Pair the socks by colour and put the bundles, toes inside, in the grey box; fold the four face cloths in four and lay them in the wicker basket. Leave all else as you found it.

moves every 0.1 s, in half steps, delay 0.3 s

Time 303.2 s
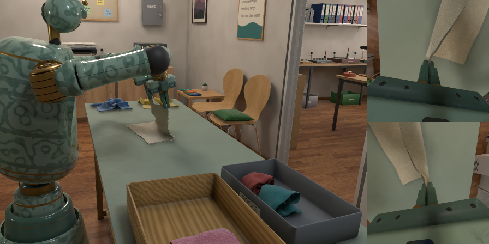C516 R484579590524597511588474540003e478521511 L460581648524596511412526460003e388543683

R478520487498494499500 L471518485500496500500
R478522487 L473520486500496500500
R480522486500496500500 L473520486500494500500
R480522486500496500500 L474520484
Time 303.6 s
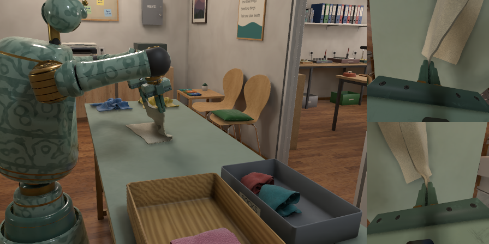C516 R479583587524596512586473543003e478522508 L454585645524596512413527458003e385544684

R482524487500496500500 L476522486500496500500
R484524489500496500500 L476524488
R484524489 L478524490500498500500
R484526489 L480524491
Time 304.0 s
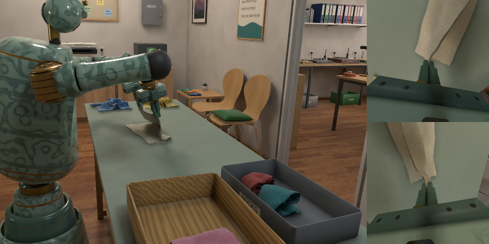C516 R474588584524596513585473545003e479525507 L448589642524596513415527455003e382545684

R485528490498498499500 L481526489500498500500
R487530491 L481526489
R486532492500498500500 L482528490
R487532491 L483530493500498500500
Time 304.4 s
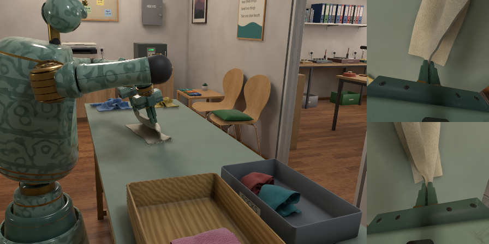C516 R471594582524596513584473546003e480528506 L444595639524596513416527454003e380548684

R489534492 L483532493
R490536493e503532500 L486532492
R490534493500498500500 L487530494500498500500
R493520495 L492518494
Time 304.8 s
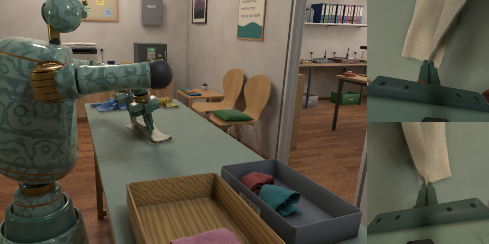C516 R468601580524596514584473547003e480533506 L440602637524596513416527453003e378551684

L497504498
hold
L499500502
hold
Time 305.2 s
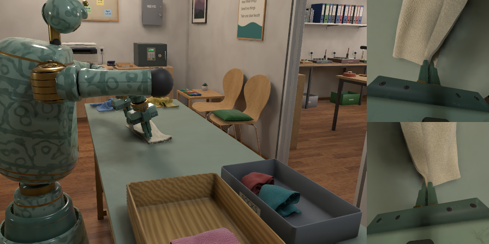C516 R467607579524596514584472548003e480537506 L438607636524596513416527452003e378553684

hold
hold
R508480503 L505482503
R516460509 L513468509
R519454511498502499500 L516462511500502500500
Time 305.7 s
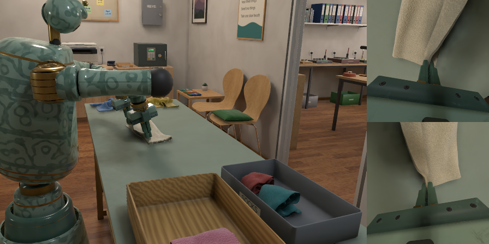C516 R467607579524596514584472548003e480537506 L438607636524596513416527452003e377553684

R521456512 L518464513
R522458513500502500500 L521464515
R524462514 L522466513502502501500
R527464514 L524468514
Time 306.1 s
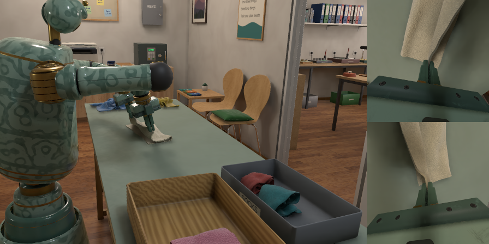C516 R471598582524596513584472547003e480531506 L441599639524596513416527453003e378550684

R529464515 L526468516
R530466516 L529468515
R532466517 L532468517
R536470518 L535468520
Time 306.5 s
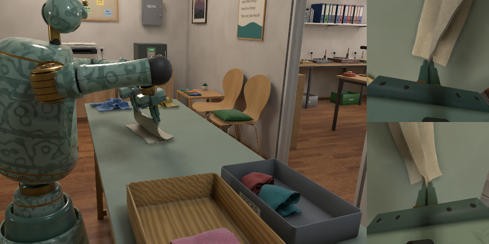C516 R477590585524596513585473546003e479527507 L447592642524596513415527454003e381547684

R538472519 L537470521
R538476519 L537474521
R538480522 L538480522
R540486520500500500500 L538486522
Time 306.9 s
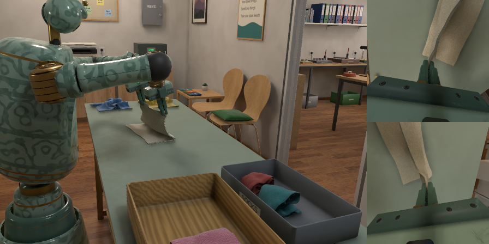C516 R484583589524596513585473546003e479525510 L455586646524596513415527455003e386544683

R540492520 L538490522500500500500
R541494521499500502500 L540494523499500502500
R543494523 L542494524499498502500
R543496525499500502500 L542496524499498502500
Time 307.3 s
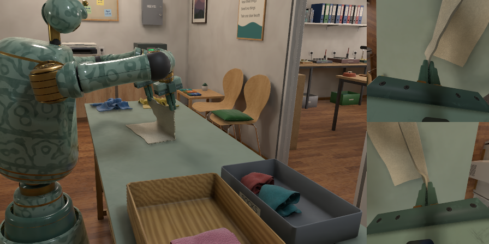C516 R493580594523597513585474546003e478525514 L463582651523596513415526455003e391543682

R540498523 L538496522499500502500
R525500513 L522498513
hold
hold
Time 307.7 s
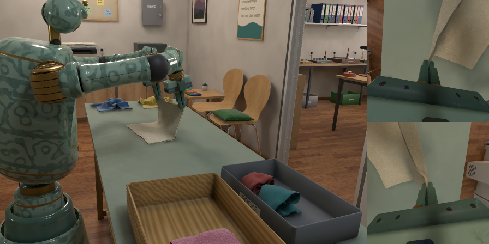C516 R502579599520597511586477546003e476528521 L473582656521597511414524454003e397544679

hold
L500500500
hold
R498508499 L500506500
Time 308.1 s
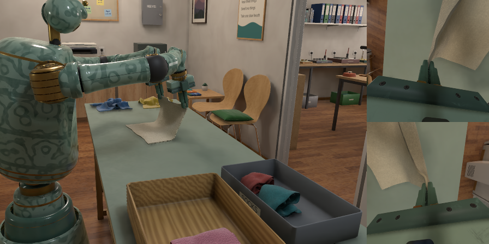C516 R503579599521597512585476546003e475528522 L474582656522597511415524454003e397544679

R498526499 L503520502
R500536497 L505528503
R500532497 L503524502
R493520495 L495516497
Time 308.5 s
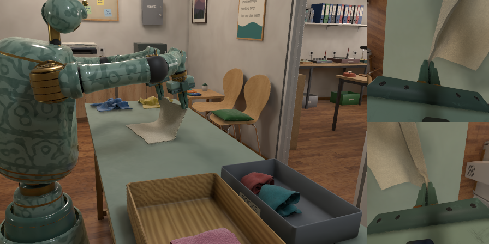C516 R503582599521597512585476546003e476530522 L474584656521597511414524454003e397545679

R485510490 L486508492
R476504486 L475504487501498498500
R467502482 L467504482
R462502478500500497500 L462504481
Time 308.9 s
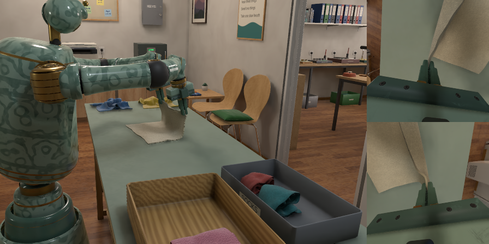C516 R502587598521597512585476546003e477532520 L474588656522597511415524454003e396547679

R464504478 L462504481500500500500
R465506480 L465504480
R468508483 L468506483500500500500
R470508484 L470510484
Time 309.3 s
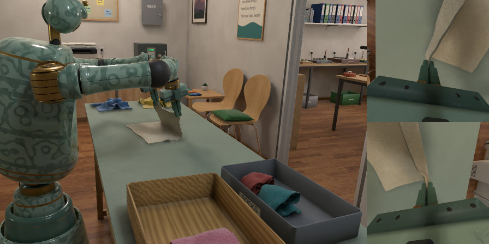C516 R495588594523596512585474546003e478531515 L466589652523597512415526454003e391547681

R469510481500500500500 L470512484
R469512481 L470512484501500498500
R471514482 L470512484
R470514484500498500500 L469514485
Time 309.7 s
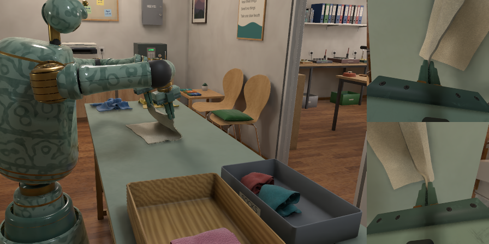C516 R488590591523596513585473546003e479531511 L459591648523596512415526454003e387547683

R470514484 L471514485
R473514483498500499500 L471514485
R473516483 L471516485
R471516485 L473518486
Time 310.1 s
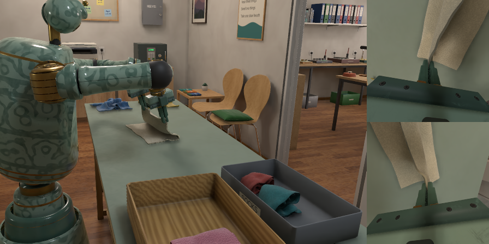C516 R482594587523596513585473546003e480531509 L453594645524596513415527455003e384548683

R474518484 L473518486
R474520484 L473518486
R474520484 L475520487
R474520484 L475522487
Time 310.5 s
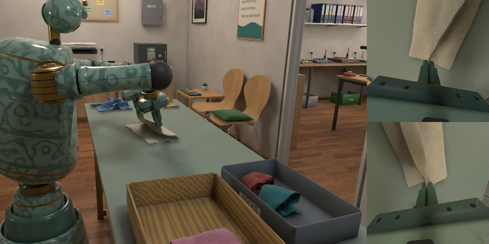C516 R476597584524596513585473546003e480532507 L447598642524596513415527455003e381550684

R474522484 L475522487
R476524486 L475522487
R478524487 L475524487
R481518489 L481518489
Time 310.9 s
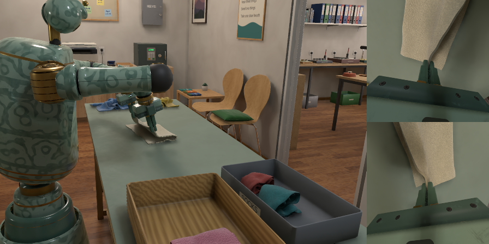C516 R470602581524596513584473546003e480534506 L442603639524596513415527455003e378552684

L489508495
R497502498 L497502498
hold
hold
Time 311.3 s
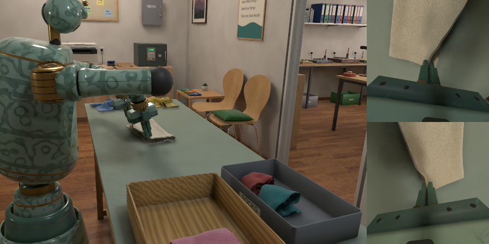C516 R467606579524596513584473546003e480536506 L438607637524596513415527454003e377553684

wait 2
R497510500 L496508502
R494520501 L492518501
R492520501 L491516503
R491512499500500500510 L492508501501498498510
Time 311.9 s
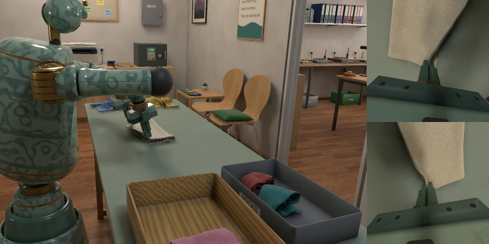C516 R466607579524596513584473546003e480537507 L438607637524596513415527455003e376554684

R491504496500500500509 L491504499501498498509
R492500494500500500510 L492500497500500500513
R492498497 L493498495
R492498497500500500508 L493496495500500500509
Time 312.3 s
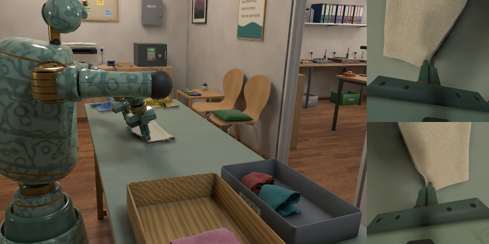C516 R465610579524596513585473546012e480539508 L436611637524596513416528454012e375555684

R492496494499500502500 L492496494499500502500
R492492494498500503506 L492492494499500504505
R491480496497500505500 L491480496498500506500
R491466496496498509505 L491466496494500508506
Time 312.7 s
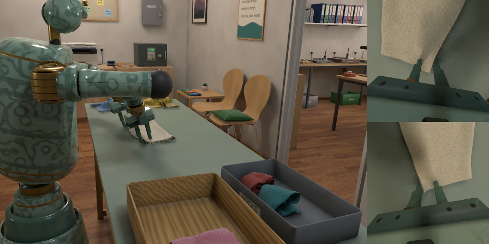C516 R463610579524596513585473546030e480538508 L435610636524596513415527454029e374554684

R492452494495498511500 L492452494493500510500
R493448495494500508500 L493448495495500511500
R497464498497500505500 L497466498
R497486500 L498488499
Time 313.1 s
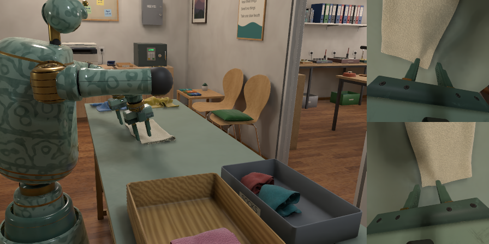C516 R461605577519598511586479547041e480533507 L433605635519598510414522453040e375550685

hold
hold
R511490474499514502500 L514492488499486502500
R524480448499528504500 L529484476499474502500
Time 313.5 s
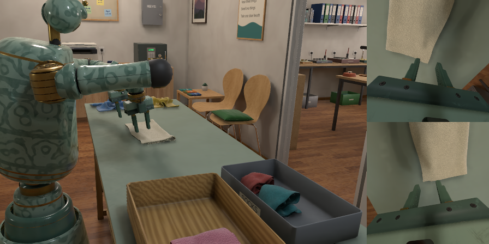C516 R461599577515598509586482547041e480530507 L432599635515598508413518453040e376548685

R531476438499532504500 L537482472499470502500
R528476442498532506500 L535484471499470502500
R525476447498532506500 L534486472497470500500
R525478447499534504500 L534488472497470500500
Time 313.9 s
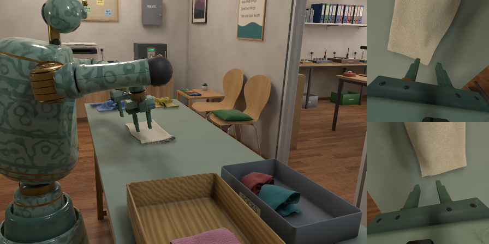C516 R464596570514599507592484535041e480526498 L436597631513599509420516442040e386547683

R527480448498532503500 L532490471496470502500
R525482449497532505500 L532490468496470502500e550492474
R523482453498532506500 L532492468499470502500
R522484454498532506500 L532494468499470502500
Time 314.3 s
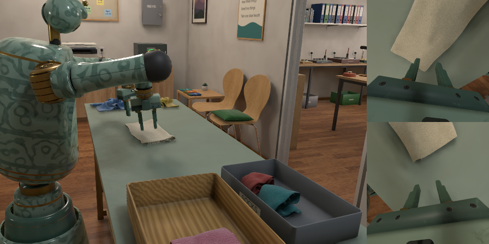C516 R470591558512599503599488511041e479521485 L444594625510599510435514425040e398544678

R521486459499532504500 L530496467497470500500
R520488460499532504500 L531498466497470500500
R519488462502532501500 L531498466498470499500
R520490465504532498500 L531500466498470499503
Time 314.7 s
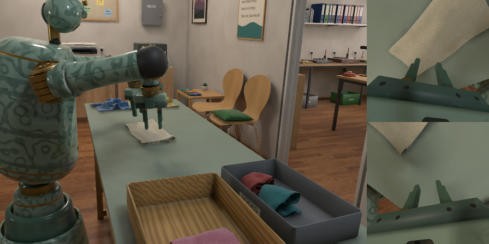C516 R475588547508600500599492487041e476518475 L451593618505599510454512412040e409541672

R518490467506532499500 L530500465498470499500
R517490465506532499500 L530502465500470500500
R517490465507530497500 L531504463500468500500
R517490468507530497500 L529506462500468500500
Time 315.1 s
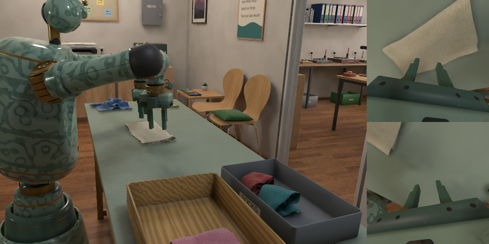C516 R480585539508600501593493463041e473517466 L458593611502599510476510403043e418539665

R516492470506532499500 L528506463500470497500e531502463
R515492471506532499500 L528506463500470497500
R516492474507532497500 L529508462500470497500
R516492474507532497500 L530510460501470498500
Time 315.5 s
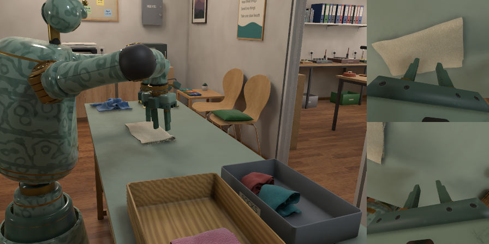C516 R484583532510599504581494441041e469517457 L465594602499599511500511401043e426537656

R513494475506532499500 L529512459500470500500
R512496476506530499500 L529514459498470499500
R512498479507530497500 L527516458498470499500
R511496484507530497500 L525516461498472499500
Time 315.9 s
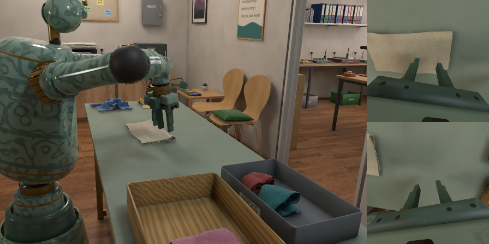C516 R487582526512599506564497423041e465518451 L472597594497599511524511404043e433537646

R507498490503518500500 L514510476500482497500
hold
hold
R497498500
